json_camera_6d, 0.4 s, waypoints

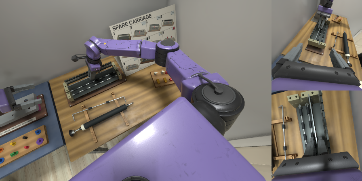R -268 -86 728, -34 59 73, -49 -78 40, 14. L -489 15 584, 67 -26 69, 63 69 -35, 94. Base. Head -36 63. Camera 1498, 0 -46 -89
{"right": {"position": [-0.268, -0.086, 0.728], "rotation": [-0.801, 0.222, -0.557, -0.490, -0.776, 0.396], "gripper": 0.014}, "left": {"position": [-0.489, 0.015, 0.584], "rotation": [0.385, -0.675, -0.629, 0.632, 0.690, -0.353], "gripper": 0.094}, "base": [0.000, 0.000, 0.000], "head": [-0.628, 1.096]}

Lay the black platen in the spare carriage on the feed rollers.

{"right": {"position": [-0.226, -0.020, 0.634], "rotation": [-0.819, 0.235, -0.524, -0.481, -0.779, 0.402], "gripper": 0.053}, "left": {"position": [-0.489, 0.015, 0.584], "rotation": [0.385, -0.675, -0.629, 0.632, 0.690, -0.353], "gripper": 0.094}, "base": [0.000, 0.000, 0.000], "head": [-0.628, 1.096]}
